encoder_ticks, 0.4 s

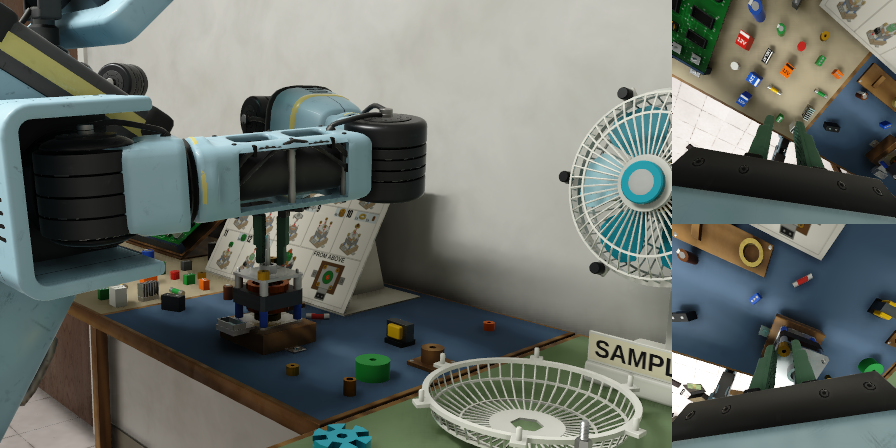R joints 125 19 -85 103 -86 96 -131, 460 -30 120, 0 0 -100, 58 -81 0, 22. L joints 132 71 -82 124 -76 103 -105, 403 332 172, 0 0 -100, 35 -94 0, 29. Torso joints 342. Base. Camera -249 -971 371, 66 73 -17, 75 -66 1
3470,2261,1085,3215,1074,3137,553,22,3553,2857,1116,3458,1178,3223,851,29,342,0,0,2048

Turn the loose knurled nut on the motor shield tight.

3461,2262,1095,3216,1067,3144,206,0,3553,2858,1116,3459,1177,3223,851,29,342,0,0,2048
